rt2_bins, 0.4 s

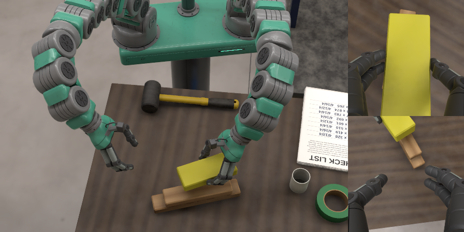R 752 -251 193, 18 54 -82, 95 -31 0, 60, tips 0 -39 145, 12 38 146, -12 38 146. L 783 -35 117, 13 -55 -82, -97 -23 0, 65, tips 0 44 146, 12 -38 147, -12 -38 147. Camera 1566 -163 1499, -58 3 -82, 10 99 -4

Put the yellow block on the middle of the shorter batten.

0 128 128 128 128 128 128 133 128 128 128 128 128 128 128 128 128 145 107 121 128 128 106 155 128 127 128 128 130 127 128 129 128
